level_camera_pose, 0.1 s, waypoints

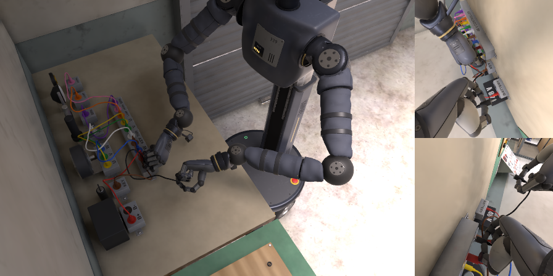R -237 1150 690, -90 38 -21, 21 -4 -98, 0, tips 15 36 106, 19 56 108, 7 45 62, -11 44 55, -22 42 51. L -86 1109 560, -52 36 -77, 83 0 -56, 2, tips 18 -34 107, 19 -56 108, 7 -45 62, -10 -43 56, -22 -42 51. Base. Camera 1214, 0 82 57, 100 0 0
R441788422410538479521496402000t500500500i500500500m500500500r500500500l500500500 L479777390448536423583500444002t500500500i500500500m500500500r500500500l500500500 B500500500

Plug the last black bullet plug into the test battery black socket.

R440790423410538480521497402001t505523486i505478484r501500500 L478777390448536423583500444000t502493497i500510495l501501501
